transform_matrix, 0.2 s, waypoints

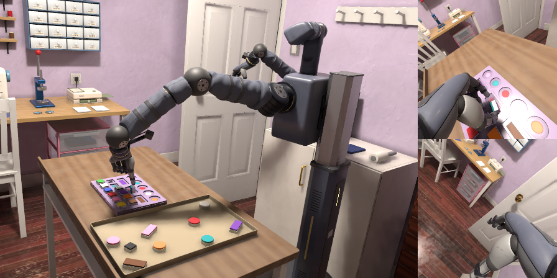R 541 -184 313, 0 0 -100, 100 0 0, 96, tips 15 -12 123, 21 106 124, 4 106 125, -13 107 122, -28 104 102. L 325 670 69, -14 -20 -97, -89 45 4, 21, tips 15 -21 125, 16 -72 125, 6 -44 75, -10 -40 66, -21 -39 59. Camera -648 1389 616, 63 -72 -30, -73 -67 8
right matrix: 0.000 1.000 0.000 0.541 1.000 0.000 0.000 -0.184 0.000 0.000 -1.000 0.313; gripper: 0.096; thumb: 0.015 -0.012 0.123; index: 0.021 0.106 0.124; middle: 0.004 0.106 0.125; ring: -0.013 0.107 0.122; little: -0.028 0.104 0.102
left matrix: -0.431 -0.891 -0.142 0.325 -0.869 0.452 -0.202 0.670 0.244 0.037 -0.969 0.069; gripper: 0.021; thumb: 0.015 -0.021 0.125; index: 0.016 -0.072 0.125; middle: 0.006 -0.044 0.075; ring: -0.010 -0.040 0.066; little: -0.021 -0.039 0.059

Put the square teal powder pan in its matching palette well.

right matrix: 0.001 1.000 0.000 0.540 1.000 -0.001 0.000 -0.184 0.000 0.000 -1.000 0.313
left matrix: -0.428 -0.893 -0.141 0.326 -0.870 0.449 -0.204 0.670 0.245 0.035 -0.969 0.065; thumb: 0.015 -0.021 0.124; index: 0.015 -0.071 0.126; ring: -0.010 -0.041 0.066
